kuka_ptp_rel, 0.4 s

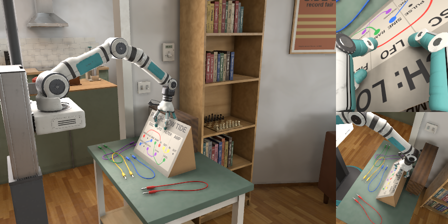R joints -9 59 69 1 63 6, 673 104 205, -18 -1 -98, 98 4 -19, 83, tips 0 -48 147, 50 -18 147, 29 41 147, -28 41 147, -51 -17 147. Torso joints 796. Base. Camera -113 -1311 735, 48 83 -27, 86 -50 -1

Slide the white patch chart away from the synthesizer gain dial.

PTP_REL {A1 0.51, A2 -1.31, A3 1.61, A4 -0.28, A5 -0.34, A6 -1.00}
GRIP(67.9)
SET_index({index_x -8.4, index_y 5.6, index_z -2.4})
SET_middle({middle_x 0.0, middle_y -3.5, middle_z -1.0})
SET_ring({ring_x -0.1, ring_y -4.5, ring_z -0.9})
SET_little({little_x 8.3, little_y 4.0, little_z -2.4})
